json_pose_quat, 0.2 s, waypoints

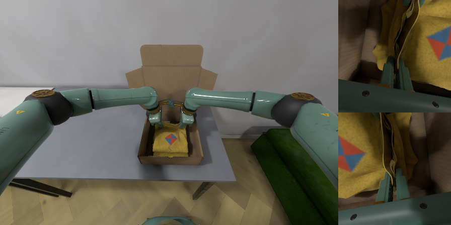R 543 -67 68, 5 20 -98, 100 0 5, 8. L 548 43 72, 5 -21 -98, -100 0 -6, 6. Base. Head 0 45. Camera 154 0 558, 71 0 -71, 0 -100 0
{"right": {"position": [0.543, -0.067, 0.068], "rotation": [0.054, -0.701, -0.706, -0.088], "gripper": 0.008}, "left": {"position": [0.548, 0.043, 0.072], "rotation": [0.056, 0.701, -0.704, 0.096], "gripper": 0.006}, "base": [0.000, 0.000, 0.000], "head": [-0.001, 0.786]}

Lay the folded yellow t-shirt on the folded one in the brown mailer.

{"right": {"position": [0.549, -0.066, 0.056], "rotation": [0.041, -0.700, -0.706, -0.100]}, "left": {"position": [0.554, 0.043, 0.061], "rotation": [0.044, 0.699, -0.705, 0.108], "gripper": 0.003}, "head": [0.013, 0.781]}
